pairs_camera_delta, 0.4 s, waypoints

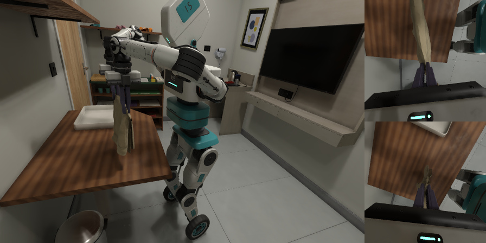R -354 -131 898, -8 90 42, 85 -15 50, 8. L -245 -48 737, -7 90 42, 85 -17 49, 7. Base. Camera 611, 7 -90 -42

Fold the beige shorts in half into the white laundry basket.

R: position x=+1 y=-1 z=+0 rotation rx=+0.0 ry=+0.1 rz=+0.1 grip=-3 | L: position x=+2 y=-1 z=+0 rotation rx=-0.1 ry=+0.1 rz=+0.1 grip=-2 | base forward=-55 left=+0 turn_left=+0.0
